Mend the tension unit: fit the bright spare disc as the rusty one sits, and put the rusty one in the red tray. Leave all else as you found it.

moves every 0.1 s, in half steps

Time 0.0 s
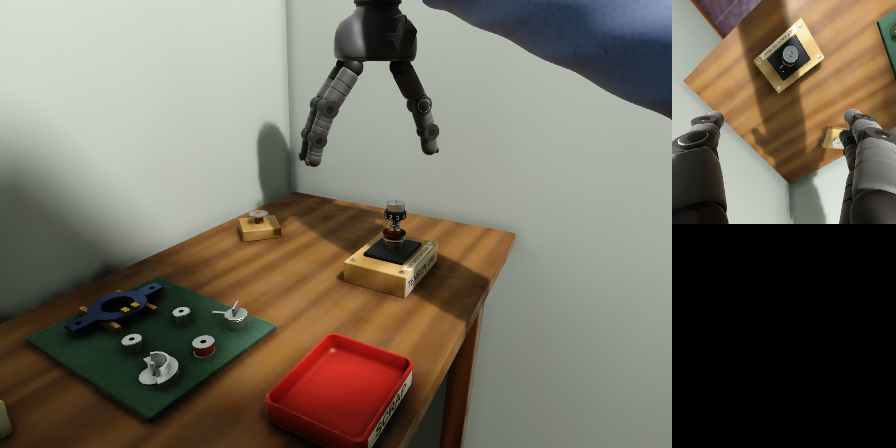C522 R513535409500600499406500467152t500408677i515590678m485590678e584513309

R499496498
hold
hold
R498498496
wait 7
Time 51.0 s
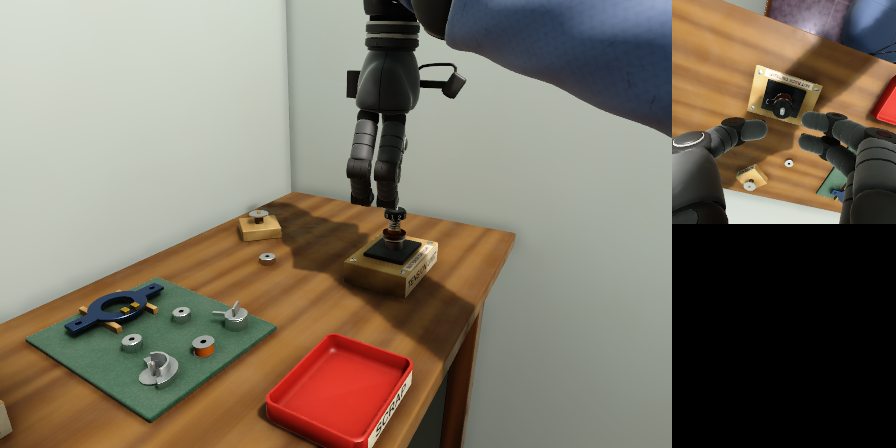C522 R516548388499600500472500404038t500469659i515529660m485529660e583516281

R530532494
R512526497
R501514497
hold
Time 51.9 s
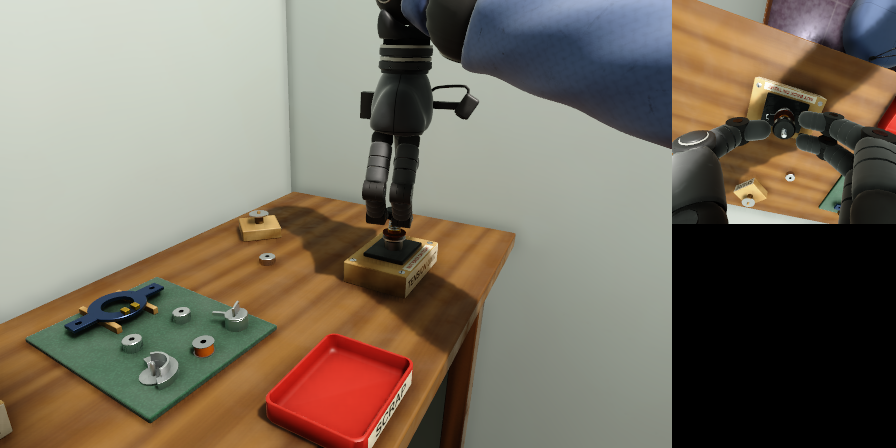C522 R519553388500600500472500404029t500474659i515525660m485525660e586518279

Rt500503500i500495500m500495500
Ri500495500m500495500
Rt500502500i500495500m500495500
Rt500503500i500495500m500495500
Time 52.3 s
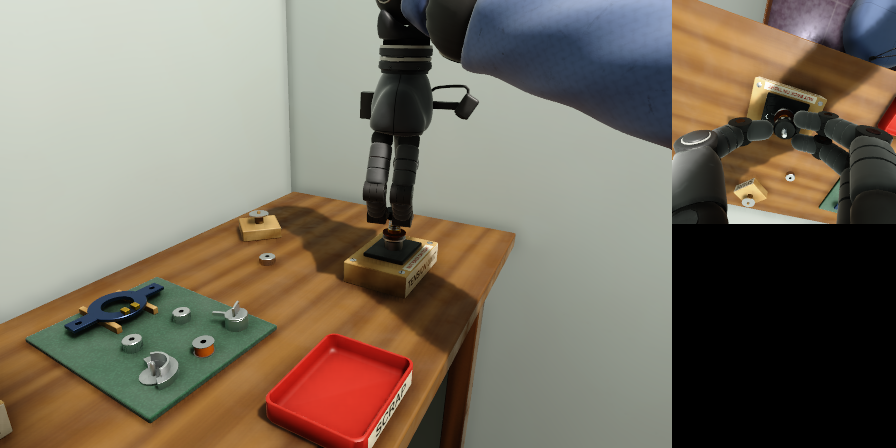C522 R519553388500600500472500404021t500476659i515520660m485520660e586518279

Rt500504500i500495500m500495500
Rt500499500i500495500m500498500
Rt500501499i500499499m500499499
Rt500503497i500499498m500498498
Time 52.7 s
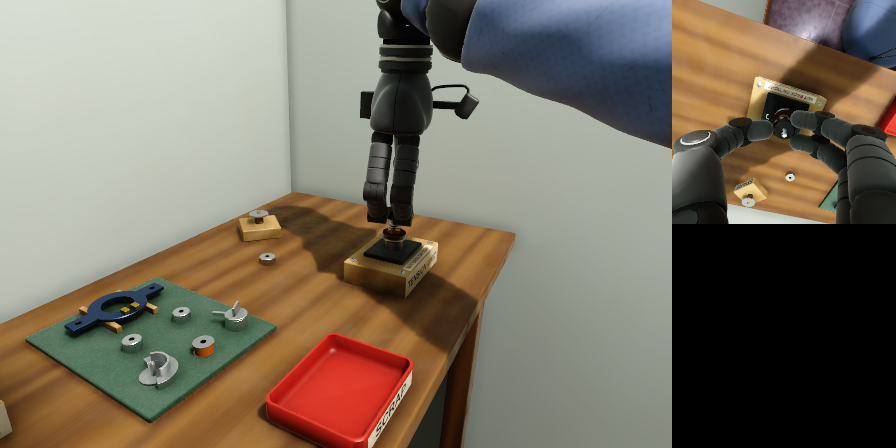C522 R519553388500600500472500404019t500476659i515517661m485518660e586518279

Rt500503498i500500499
R499490498t500503499i500498500
R499478498i500498500m500498500
R498462496
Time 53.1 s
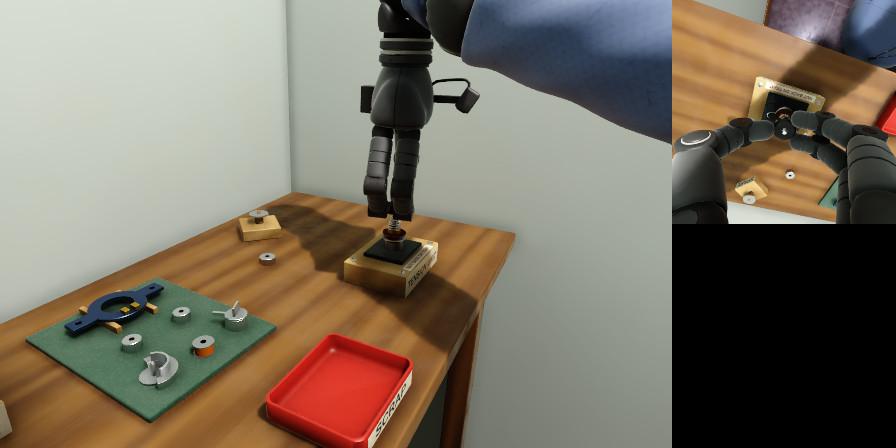C522 R519551388500600500472500404018t500477658i515517660m485518660e585518279

R498448496i500498499
R494444496t500503499m500497499
R484450494
R466474490
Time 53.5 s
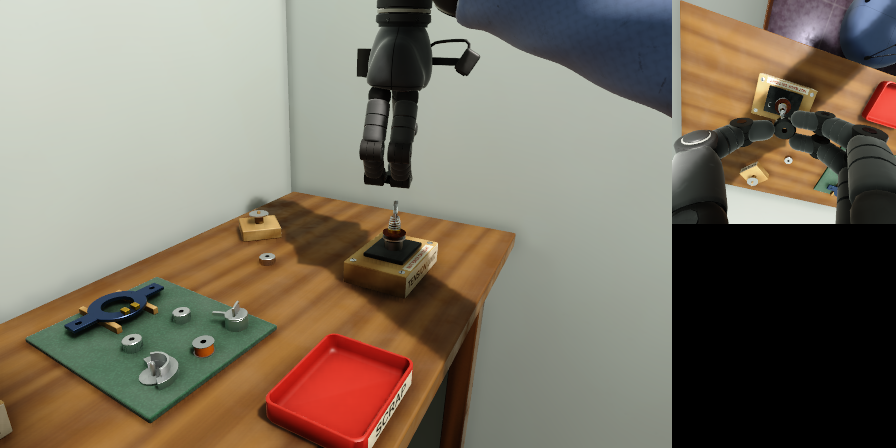C522 R517541387500600500472500404018t500477659i515517660m485517660e583516281

R442502486
R425528483
R417550480
R419566479i500497499
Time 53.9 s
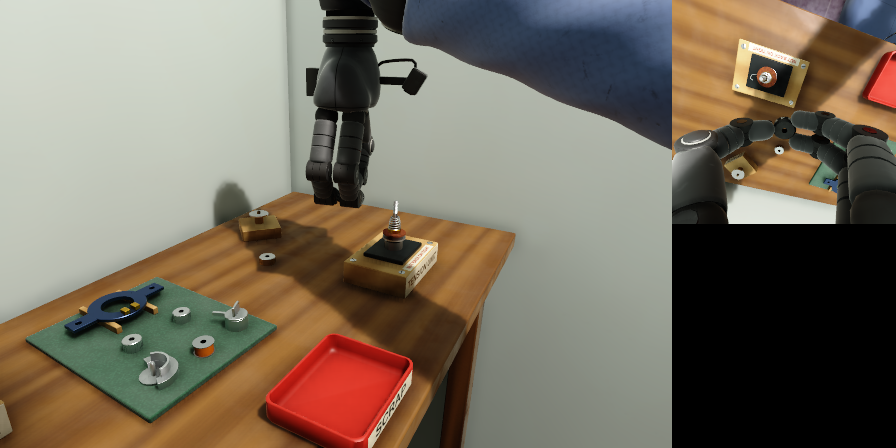C522 R501549384501600500472500404018t500477659i515517660m485517660e578514282

R426578480
R437578484
R446576484
R461566488
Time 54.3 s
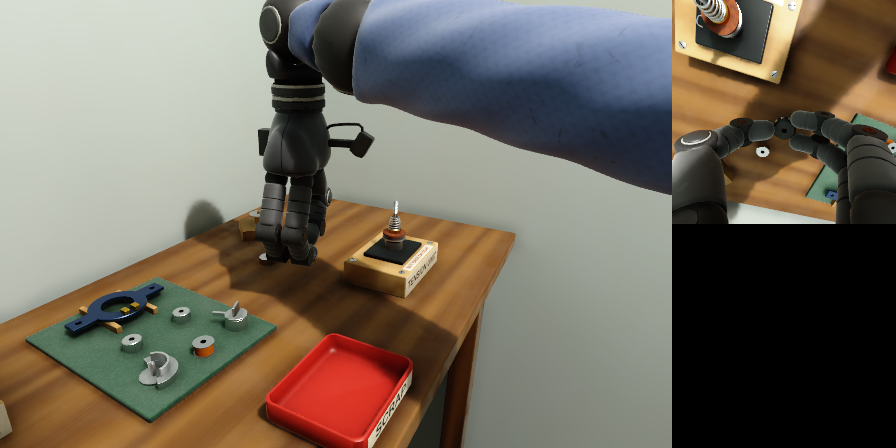C522 R489565381501600499472500404017t500477659i515517660m485517660e574513283

R479550493
R492534497
R498524496
R500516496
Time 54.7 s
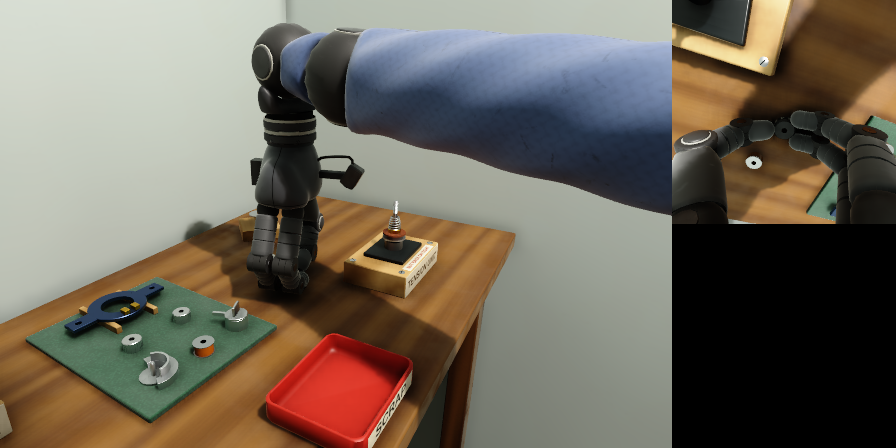C522 R487573381501600500472500404017t500477659i515517660m485517660e573513282

R499506498
hold
hold
R499500498500504500500t500502500i500499500m500499500
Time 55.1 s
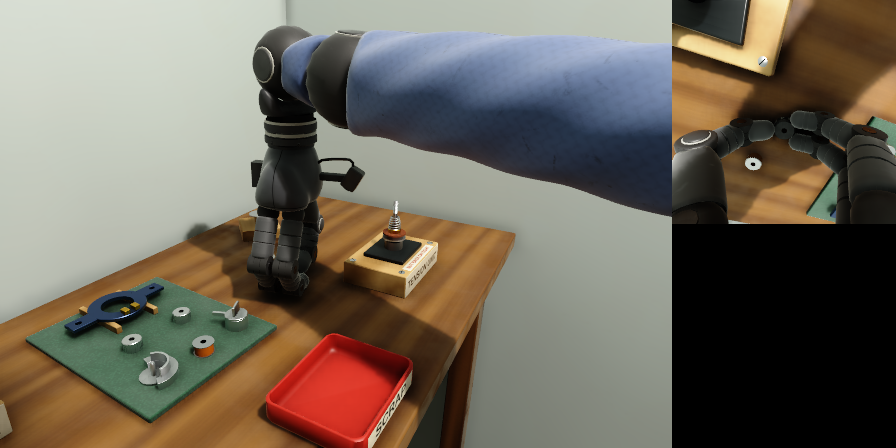C522 R487573381500600500471500404017t500477659i515517660m485517660e573513282

R499500498500506500500t500500501i500500501m500499500
Rt500498500i500502500m500502500
R499498498500500500500t500497500i500503500m500503500
R501488497500496500500t500496500i500505500m500504500
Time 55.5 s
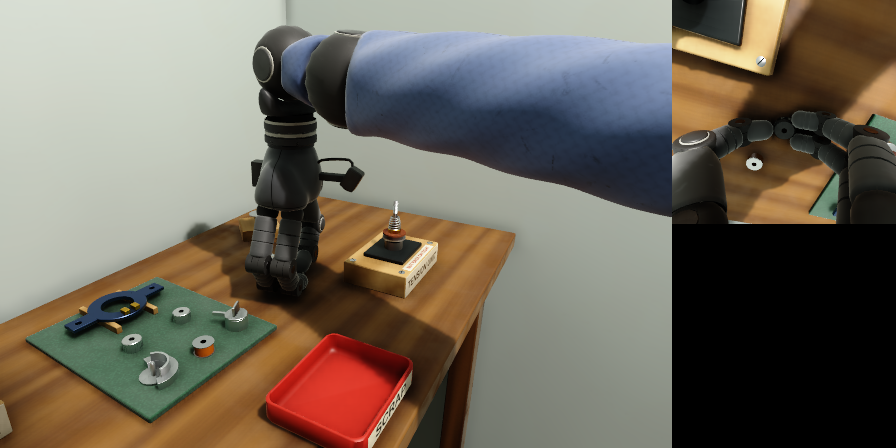C522 R487573381500600500469500405020t500476658i515518660m485519660e573513282

R501472497t500492500i500511500m500510500
R504448498502498499500t500487503i500517503m500517503
R510430502t500486511i500523516m500523516
R530418507t500485516i500514514m500514514e507498510
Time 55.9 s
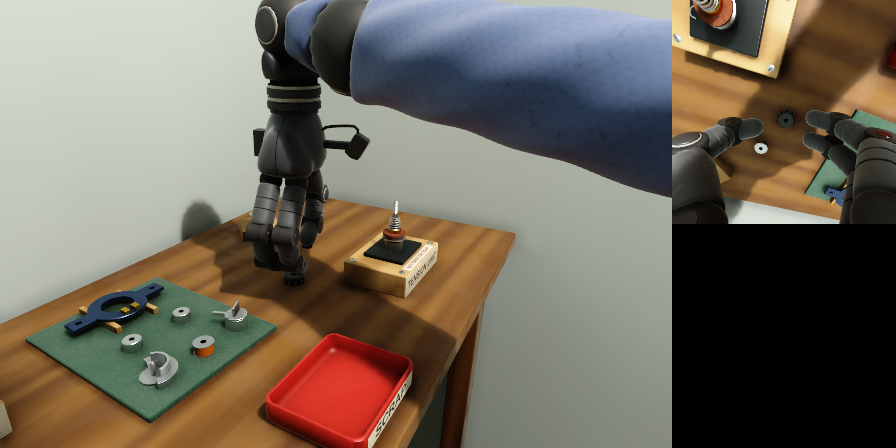C522 R489561381500600501471501404057t500460666i515540670m485540671e573513282

R550412511e513500509
R562412512i500503504m500503504e516500510
R564414513t500497502m500503502e515500513
R570436517t500500499e517502512
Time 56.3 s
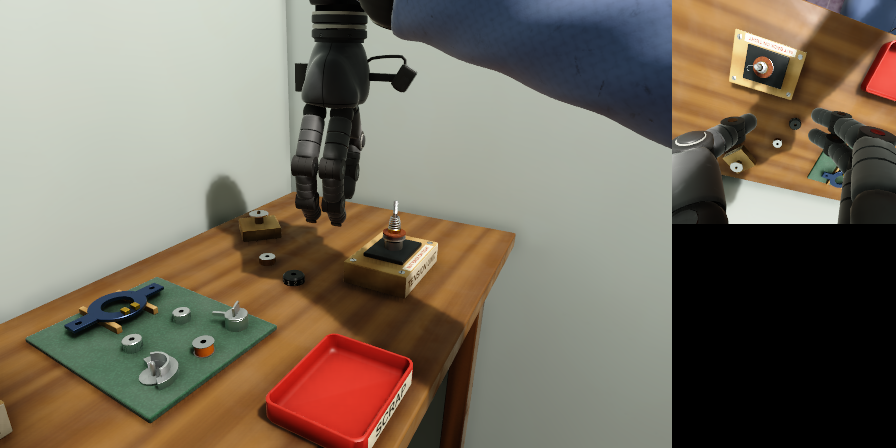C522 R502543384499600501471501404071t500452676i515545677m485545677e577514283

R573460518e522504509
R570494517
R560516513
R538530506
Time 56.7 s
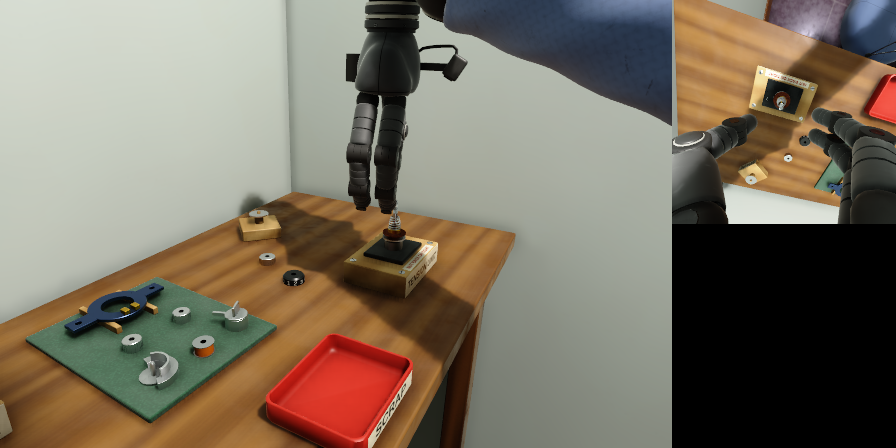C522 R516544388500600500471500404070t500453675i515546677m485545676e582516282

R516526501
R502514499
R499504498
hold
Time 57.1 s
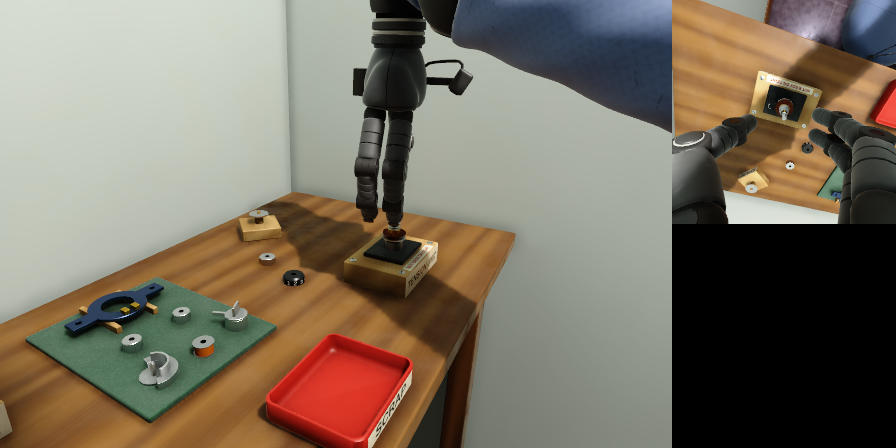C522 R517547388500600500471500404070t500453675i515546677m485545676e584517281

hold
Rt500507502i500489501m500489502
Rt500514503i500490503m500490503
Rt500514502i500490502m500489502
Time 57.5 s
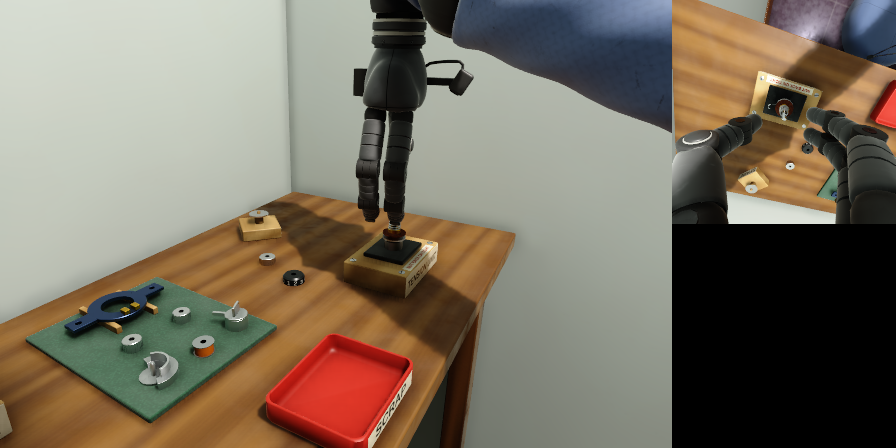C522 R517547388500600500471500404052t500462677i515538679m485537679e584517281

Rt500517501i500488501m500487500
Rt500515499i500486499m500487499
Ri500486499m500490499
Ri500490499
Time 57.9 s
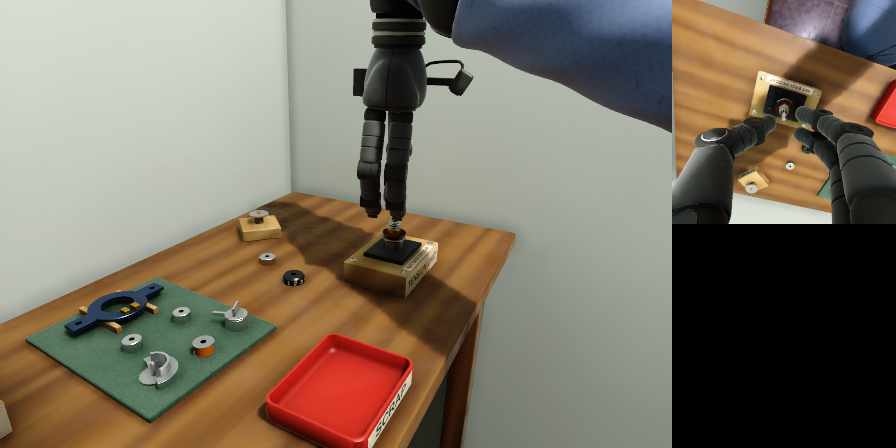C522 R517547388500600500471500404022t500479677i515522679m485524678e584517281

hold
hold
R497508499
R497518499
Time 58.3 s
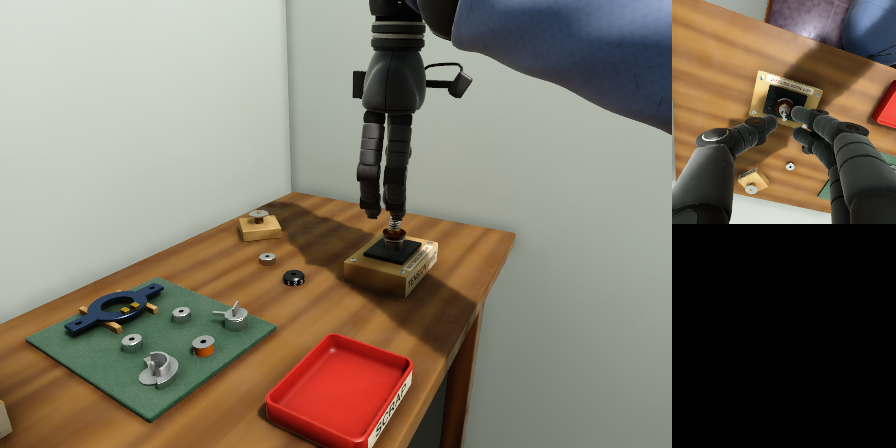C522 R517548388500600500471500404019t500479676i515519678m485523678e584517281

R499522498
R499518498
R498510496
hold
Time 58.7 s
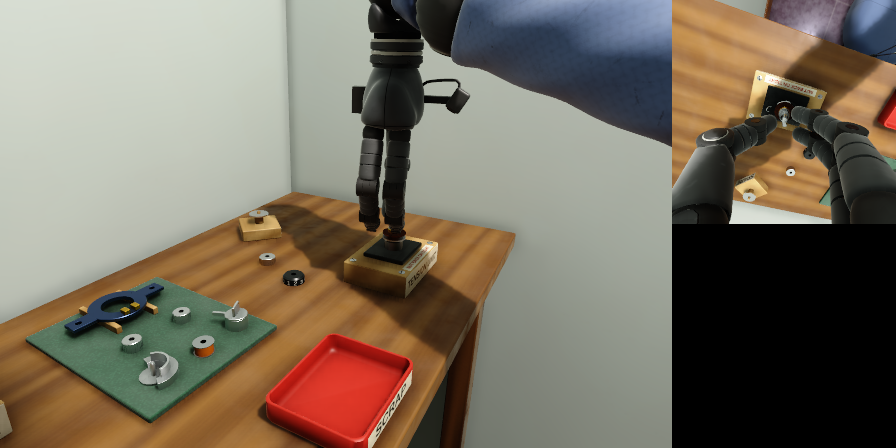C522 R517552388500600500471500404019t500479676i515519678m485523678e585517281

hold
R499498498
Rt500502501i500498500
Ri500496499
Rt500502501
Rt500503500i500496499
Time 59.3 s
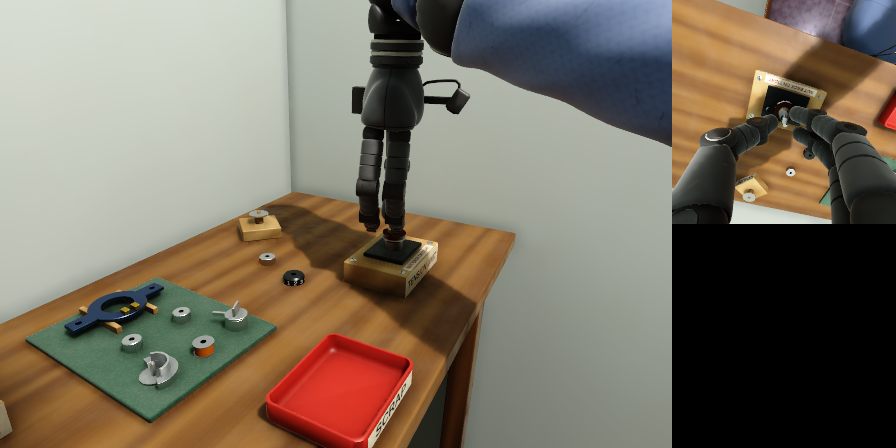C522 R517552388500600500471500404015t500481677i515516677m485523678e585517280

Rt500504499i500497499
Rt500504499i500497499
Ri500497499
Rt500502500
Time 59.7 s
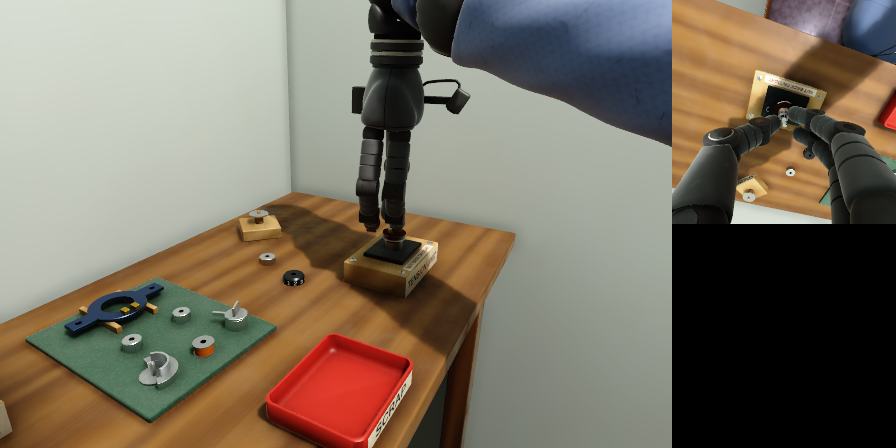C522 R517552388500600500471500404011t500485677i515514677m485523678e585517280

Rt500503500
Rt500504499i500497500
hold
hold
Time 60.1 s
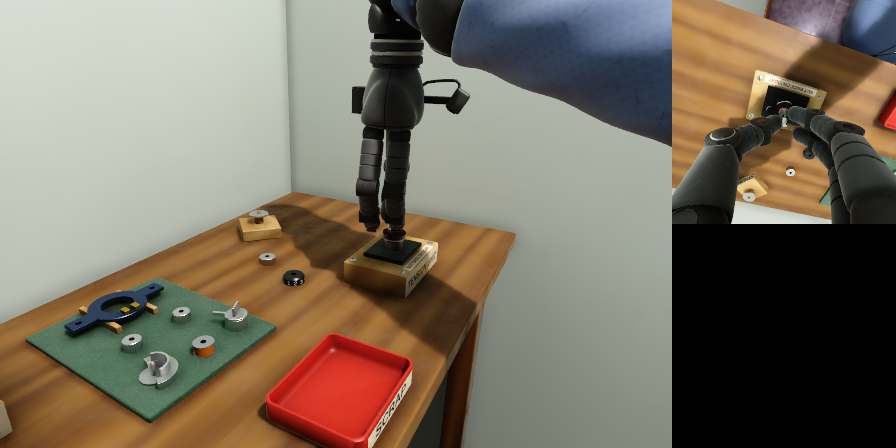C522 R517552388500600500471500404010t500486677i515514678m485523678e585517280

R499486498i500496498
R499474498
R499458498
R498446496
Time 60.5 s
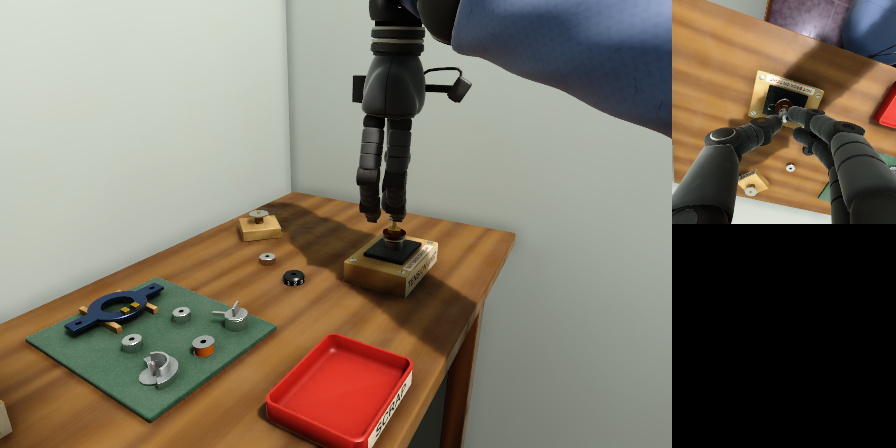C522 R517547388500600500471500404009t500486677i515514677m485523678e584517281

R498440496503500501500
R497442499504500503500
R490454503
R479472508503500501500
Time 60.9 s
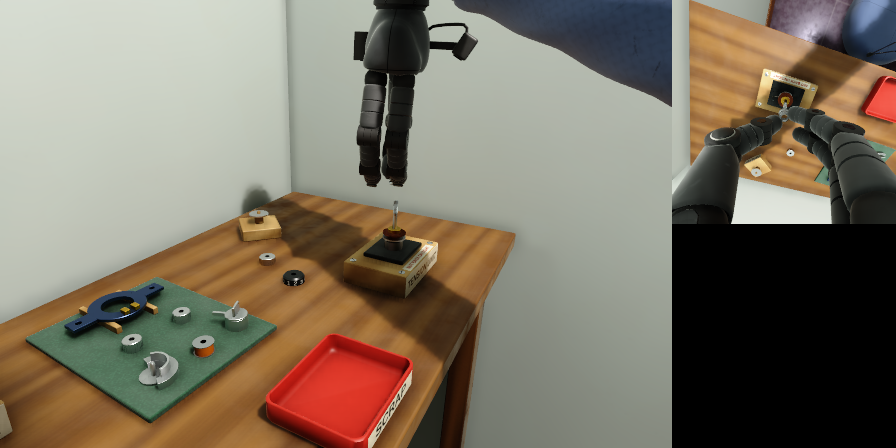C522 R516536389498600502471502404009t500486677i515514677m485523678e581515283

R461500517499500498500
R446526526496500495500
R437548531
R438566528
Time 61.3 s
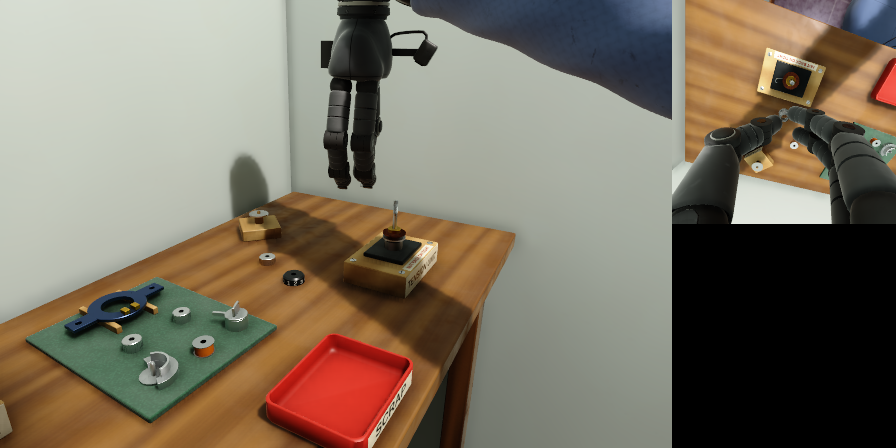C522 R508539393501600500471501404009t500486677i515514677m485523678e576511290

R443576524501500502500
R448578521
R460574517
R472564511
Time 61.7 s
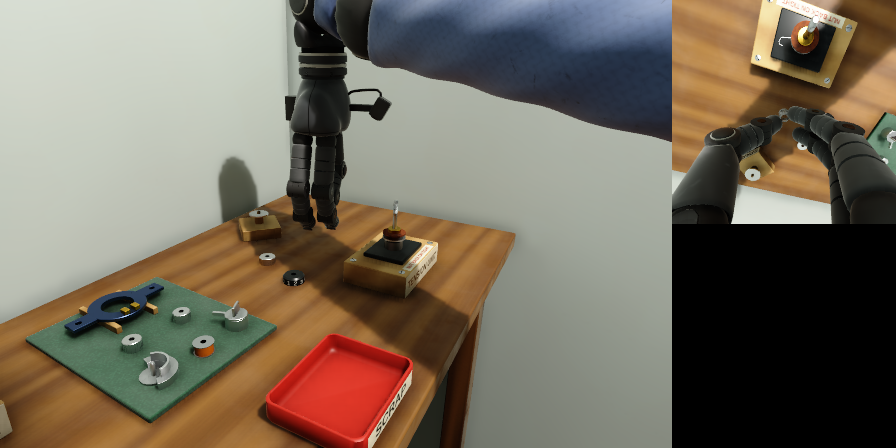C522 R495558399501600500471500404009t500486677i515514677m485523678e572507294

R485548505
R494536501501500502500
R499524498
R501518497
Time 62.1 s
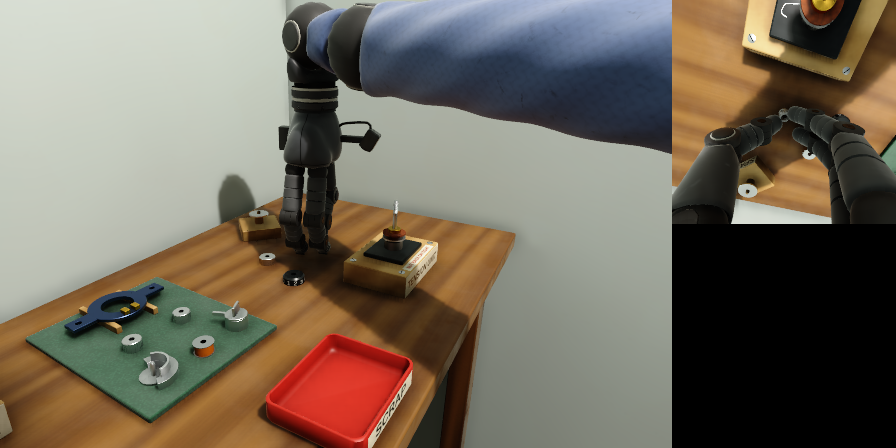C522 R493566400500600500471500404009t500486677i515514677m485523678e571506295

hold
R499502498
hold
hold
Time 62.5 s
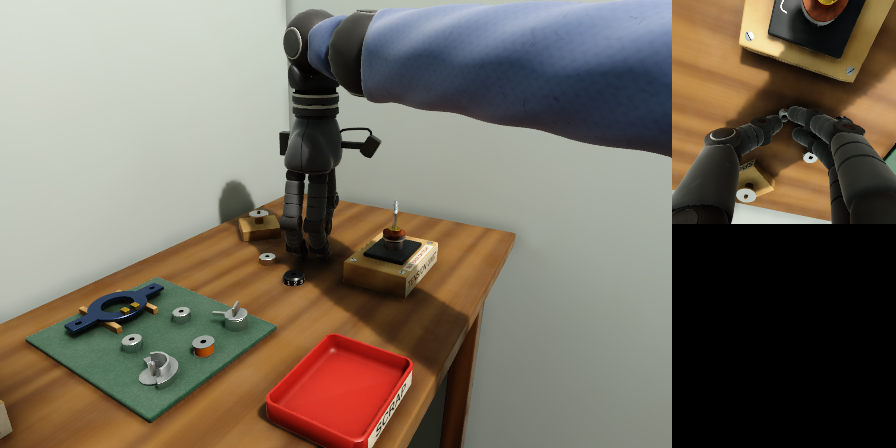C522 R494568400500600500471500404009t500486677i515514677m485523678e571506295

R498498496500504500500t500481501i500520501m500516496
R498498496500506500500t500466500i500533501m500512482
hold
R501496497500498500500t500481499i500517500m500503491
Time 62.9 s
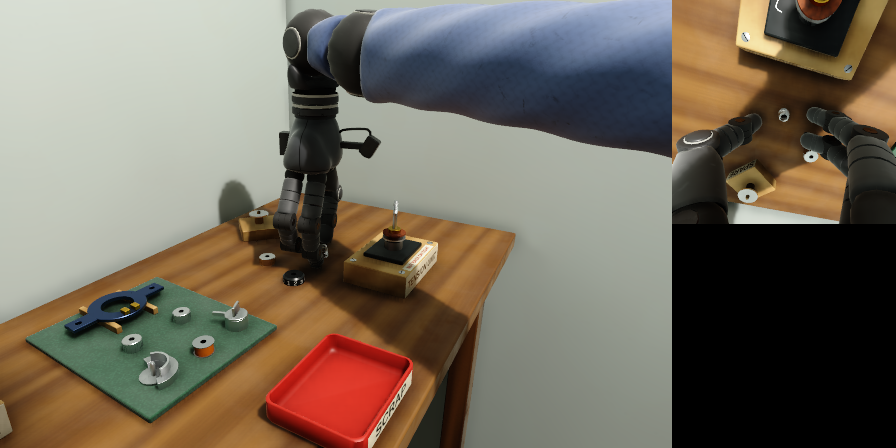C522 R493568400500600500469500405059t500456677i515542678m485533662e571506295

R499486498500496500500t500498496i500503497m500508507
R499470498500496500500t500505496i500496496m500505509
R505446496i500496497
R514430491t500501494i500496490m500496493
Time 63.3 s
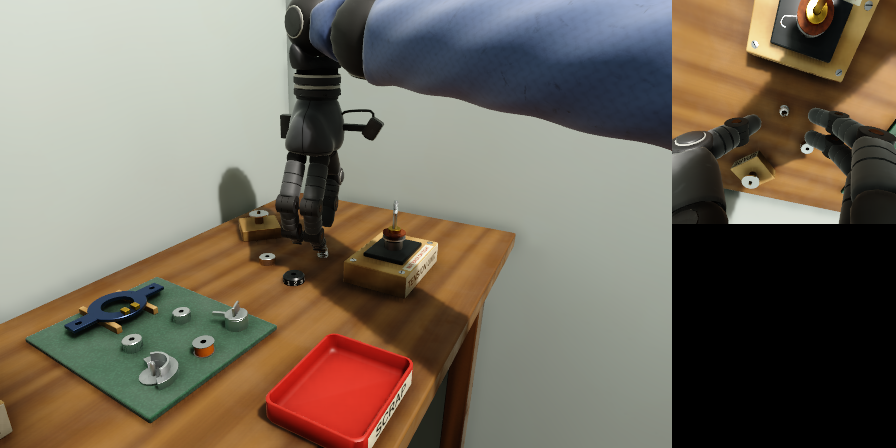C522 R494560400500600500471500404058t500459673i515540674m485539670e571506295

R534422479t500505489i500492485m500497492
R554424469t500507487m500498493e530522479
R572438461t500501495i500498494m500497496
R579456457t500498498i500500498
